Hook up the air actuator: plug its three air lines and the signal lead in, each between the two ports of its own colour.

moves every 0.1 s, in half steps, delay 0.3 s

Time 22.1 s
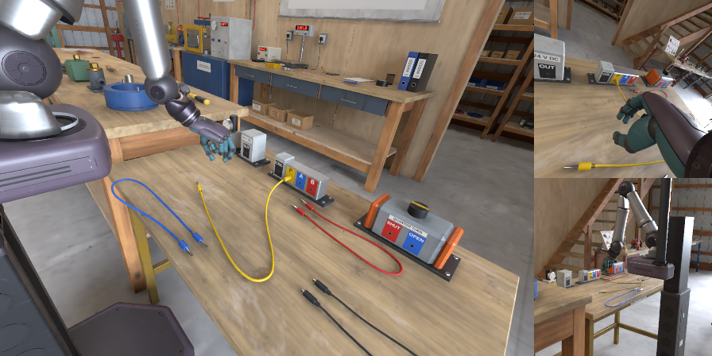C530 R468582424504599511599495510022t515528624i523566625m506566625r490540566l479539559e432446401

R487560496501486501500
R500538497
R503518497
hold
hold
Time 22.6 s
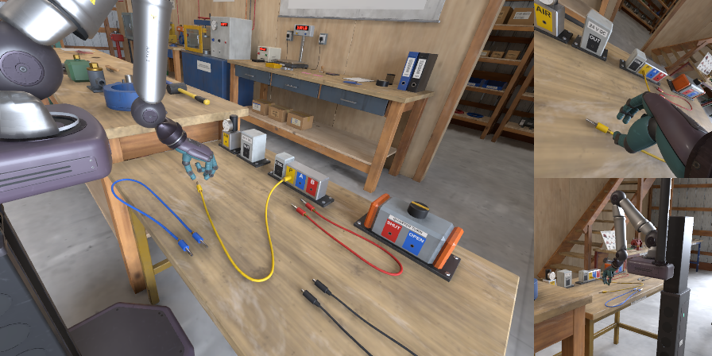C530 R456598422498600506592500538022t515528624i523566625m506566625r490540566l479539559e445459410

hold
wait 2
R499510507500498500500
R497522517500496500500
R496536518
R496544510
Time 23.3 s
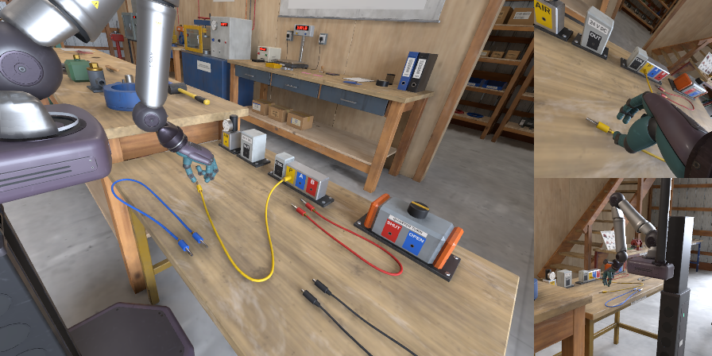C530 R456600422498600506592500538022t515528624i523566625m506566625r490540566l479539559e447463412

R499544501
R499536499t500504500i500496500m500496500
R500524497
R500514497i500496500m500496500
R500506497t500503500i500496500m500495500
